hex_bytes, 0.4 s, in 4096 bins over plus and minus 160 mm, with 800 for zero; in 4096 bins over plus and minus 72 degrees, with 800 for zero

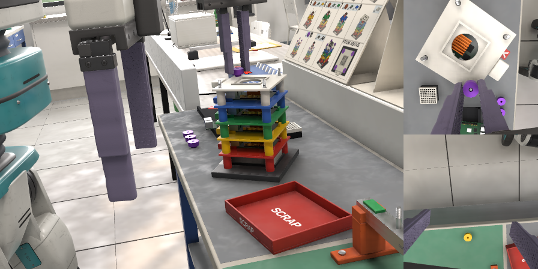R -87 171 476, 0 100 0, 4 0 100, 128. L 52 184 999, 0 100 0, -95 0 -31, 23. Base. Camera 379, -3 30 95, 99 11 0

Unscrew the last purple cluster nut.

8008008008008008000008008008008027FFC26B35800800800
